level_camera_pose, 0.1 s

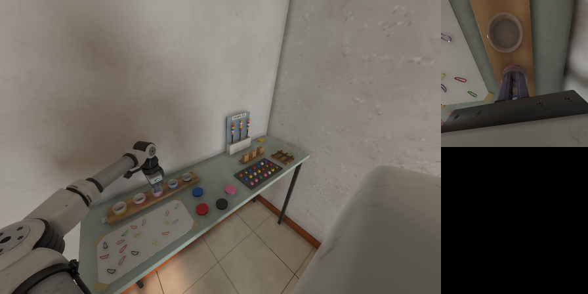R -295 526 488, 0 100 0, -65 0 76, 9. Base. Camera 550, 0 51 86, 100 0 0
R426631372500600500435500576009 B500500500

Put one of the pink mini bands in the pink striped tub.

R426632372500600500435500576006
